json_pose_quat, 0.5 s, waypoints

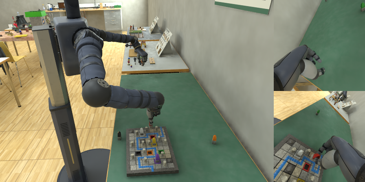R 314 -350 104, 2 1 -100, 35 94 2, 2, tips 15 34 124, 16 57 125, 7 45 63, -10 42 56, -22 42 51. L 601 399 142, 0 -1 -100, -37 93 0, 8, tips 15 -30 124, 15 -64 126, 6 -43 74, -10 -40 66, -21 -39 60. Base. Camera -73 -1124 732, 33 82 -46, 92 -39 -3
{"right": {"position": [0.314, -0.350, 0.104], "rotation": [0.008, 0.179, 0.984, 0.007], "gripper": 0.002, "thumb": [0.015, 0.034, 0.124], "index": [0.016, 0.057, 0.125], "middle": [0.007, 0.045, 0.063], "ring": [-0.010, 0.042, 0.056], "little": [-0.022, 0.042, 0.051]}, "left": {"position": [0.601, 0.399, 0.142], "rotation": [0.001, 0.187, -0.982, 0.003], "gripper": 0.008, "thumb": [0.015, -0.030, 0.124], "index": [0.015, -0.064, 0.126], "middle": [0.006, -0.043, 0.074], "ring": [-0.010, -0.040, 0.066], "little": [-0.021, -0.039, 0.060]}, "base": [0.000, 0.000, 0.000]}

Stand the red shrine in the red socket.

{"right": {"position": [0.310, -0.379, 0.071], "rotation": [0.004, 0.186, 0.982, 0.006], "gripper": 0.000, "thumb": [0.017, 0.052, 0.118], "index": [0.019, 0.042, 0.119], "ring": [-0.010, 0.041, 0.057], "little": [-0.021, 0.042, 0.051]}, "left": {"position": [0.601, 0.399, 0.143], "rotation": [0.001, 0.187, -0.982, 0.002], "index": [0.015, -0.063, 0.126]}}
